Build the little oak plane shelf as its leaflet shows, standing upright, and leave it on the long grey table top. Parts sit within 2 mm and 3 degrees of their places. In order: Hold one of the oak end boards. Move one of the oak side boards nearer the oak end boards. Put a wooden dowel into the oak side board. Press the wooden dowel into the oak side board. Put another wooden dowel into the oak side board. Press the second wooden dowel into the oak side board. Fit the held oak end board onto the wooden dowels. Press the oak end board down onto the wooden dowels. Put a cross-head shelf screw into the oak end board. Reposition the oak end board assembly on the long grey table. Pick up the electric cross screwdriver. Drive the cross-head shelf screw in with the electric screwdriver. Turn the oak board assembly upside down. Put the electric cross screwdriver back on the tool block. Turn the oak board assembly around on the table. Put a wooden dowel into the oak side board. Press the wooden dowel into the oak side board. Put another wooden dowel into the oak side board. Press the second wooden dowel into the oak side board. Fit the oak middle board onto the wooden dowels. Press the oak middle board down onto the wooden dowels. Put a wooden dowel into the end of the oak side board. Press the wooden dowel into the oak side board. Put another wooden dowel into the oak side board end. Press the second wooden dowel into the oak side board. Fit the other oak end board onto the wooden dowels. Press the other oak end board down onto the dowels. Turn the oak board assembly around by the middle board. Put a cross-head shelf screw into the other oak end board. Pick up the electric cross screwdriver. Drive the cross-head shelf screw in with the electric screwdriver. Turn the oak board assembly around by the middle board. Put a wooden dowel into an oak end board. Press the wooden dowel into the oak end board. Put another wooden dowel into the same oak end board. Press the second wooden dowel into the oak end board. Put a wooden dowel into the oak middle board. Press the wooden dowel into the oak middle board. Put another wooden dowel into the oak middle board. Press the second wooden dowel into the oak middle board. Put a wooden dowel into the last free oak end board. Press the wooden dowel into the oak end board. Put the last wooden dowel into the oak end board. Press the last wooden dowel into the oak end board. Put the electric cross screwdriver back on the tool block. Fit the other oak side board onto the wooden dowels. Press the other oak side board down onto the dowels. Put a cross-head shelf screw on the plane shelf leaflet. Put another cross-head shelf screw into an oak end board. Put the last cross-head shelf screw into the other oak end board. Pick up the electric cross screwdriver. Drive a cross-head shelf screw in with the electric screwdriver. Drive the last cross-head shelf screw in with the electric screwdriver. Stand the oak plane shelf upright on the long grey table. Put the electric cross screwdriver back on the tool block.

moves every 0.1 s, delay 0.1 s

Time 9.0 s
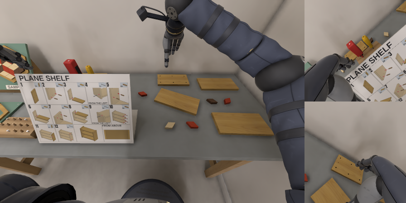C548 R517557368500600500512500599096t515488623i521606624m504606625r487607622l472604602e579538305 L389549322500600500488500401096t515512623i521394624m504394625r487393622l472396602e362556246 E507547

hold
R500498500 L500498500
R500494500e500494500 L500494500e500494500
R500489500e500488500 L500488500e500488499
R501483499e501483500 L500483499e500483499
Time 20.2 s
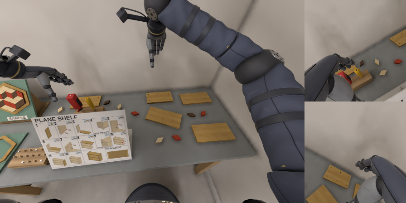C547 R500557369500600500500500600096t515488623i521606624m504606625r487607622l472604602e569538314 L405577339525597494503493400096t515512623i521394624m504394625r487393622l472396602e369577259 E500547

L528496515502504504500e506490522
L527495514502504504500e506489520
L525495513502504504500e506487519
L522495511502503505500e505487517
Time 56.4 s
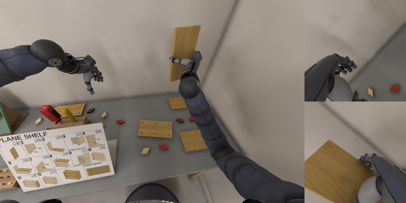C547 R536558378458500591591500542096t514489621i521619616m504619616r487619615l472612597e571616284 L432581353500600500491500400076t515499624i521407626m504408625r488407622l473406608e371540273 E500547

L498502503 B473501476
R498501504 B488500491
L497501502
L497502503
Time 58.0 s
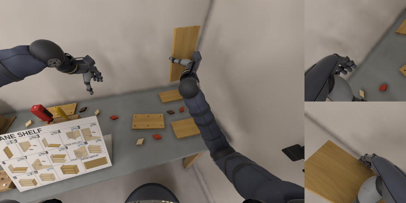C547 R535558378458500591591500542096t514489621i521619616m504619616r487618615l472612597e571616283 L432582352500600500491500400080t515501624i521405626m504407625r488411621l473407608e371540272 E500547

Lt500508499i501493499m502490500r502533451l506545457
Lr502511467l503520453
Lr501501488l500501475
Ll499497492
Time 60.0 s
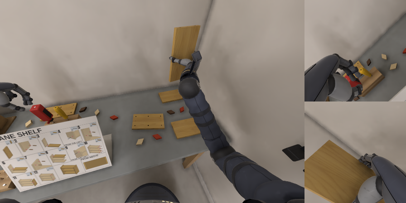C547 R536558378458500591591500542096t515489621i521619616m503619616r487619615l472612597e571616283 L369581318500600501507501400013t515466623i523438625m506438625r490460566l479461559e362560219 E500547

L454500474499496500500t499512504i501494502m500494503
L454500474500496501500r500500502
L454500475500496501500
L455505474500496500500e504507490
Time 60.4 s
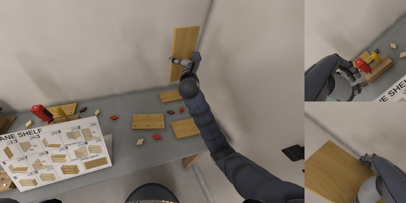C547 R535559378458500591591500542096t515489621i521619616m503619616r487619615l472612597e571616283 L348582307500600500513500401013t515466624i524438625m506439625r490460565l478461559e365564211 E500547

Rt501526504 L457512473500496500500e504508491
L465525475500496501500e506509487
L476537477500496501500e508509483
L487544480500496500500e510511481
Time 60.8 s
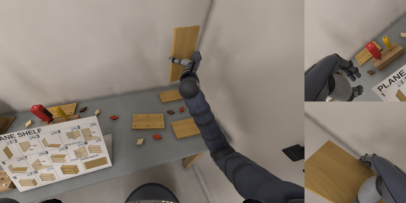C547 R536558378458500591591500542096t515489622i521619616m503619616r487619615l472612597e571616283 L330588296500600500519500402016t515469625i524438625m506438626r490460566l478461559e367567206 E500547

L495548484500496500500e511514482
L499550486500496501500e512515483
L500551486500496501500e512515485
L500551486500496500500
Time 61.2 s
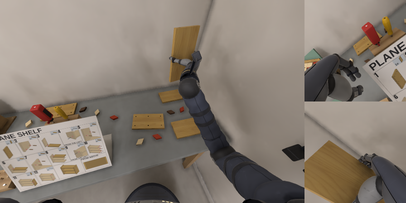C547 R536558378458500591591500542096t514489622i521619616m503619616r487619614l472612597e571616283 L326609288500600500525500403016t515469625i524438625m506438626r490460566l478461559e372572198 E500547

L500551486500497500500
L500551486500497500500e510515492
L500550486501496500500e511518494
L500544488501497500500e509515496
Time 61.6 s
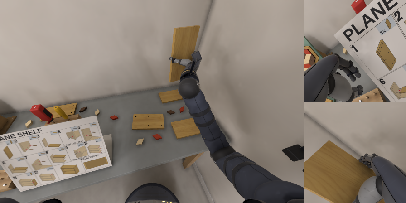C547 R536558378458500591591500542096t514489622i521619616m503619616r487619614l472612597e571616283 L326632282500600500530500405016t515469625i524438625m506438626r490460566l478461559e376578194 E500547

L501536490500498500500e507512498
L501521493500498501500
hold
L500500500500500500500
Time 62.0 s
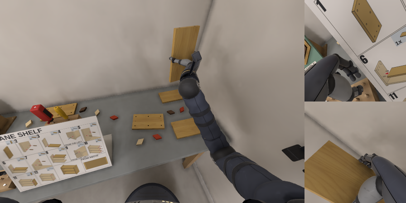C547 R536558378458500591591500542096t514489622i521619616m503619616r487619614l472612597e571616283 L326648278500600500534500406016t515469625i524438625m506438626r490460566l478461559e379584192 E500547

hold
hold
L500506499
Rt503526503 L499513499
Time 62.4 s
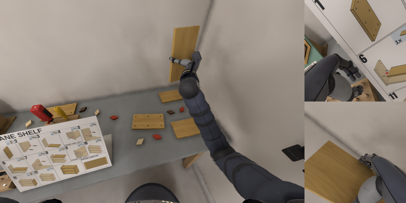C547 R536558378458500591591500542096t514489622i521619616m503619616r487619614l472612597e571616283 L326648278500600500534500406016t515469625i524438625m506438626r490460566l478461559e379584192 E500547

L499516499
L499515500
L500509500
hold
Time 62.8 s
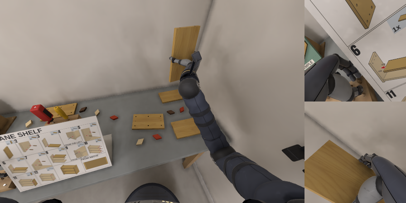C547 R536558378458500591591500542096t515490621i521619616m503619616r487619614l472612597e571616283 L326654278500600500534500406016t515469625i524438625m506438626r490460566l478461559e379586194 E500547

L500500499
hold
hold
Lt500497500i500501500m500502500
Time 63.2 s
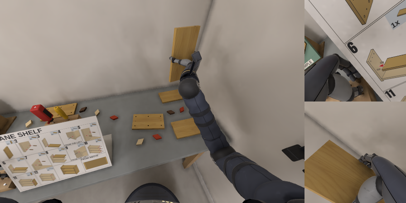C547 R536558378458500591591500542096t515490621i521619616m503620616r487619614l472612597e571616283 L326655278500600500534500406016t515469625i524438625m506438626r490460566l478461559e379586194 E500547

Rt501525503r501494503 Lt500494500i500505500m500506500
hold
Lt500494500i500505500m500506500
Lt500495500i500505500m500506500
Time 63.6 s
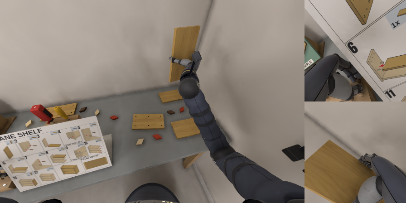C547 R536558378458500591591500542096t515490621i521619616m503620616r487619615l472612597e571616283 L326655278500600500534500406007t515464625i524442625m506443626r490460566l478461559e379586194 E500547

Lt500495500i500505500m500506500
Li500506500
Lt500496499i499501499m500501499
Lr500500499l500499499
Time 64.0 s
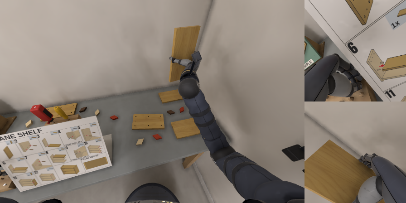C547 R535558378458500591591500542096t515490621i521619616m503620616r487619615l472612597e571616283 L326655278500600500534500406000t515461625i524446626m506448626r490460566l478461559e379586194 E500547

Li499500499r500500498
Ll501499499
Rt500525503m501495501r501493503
hold
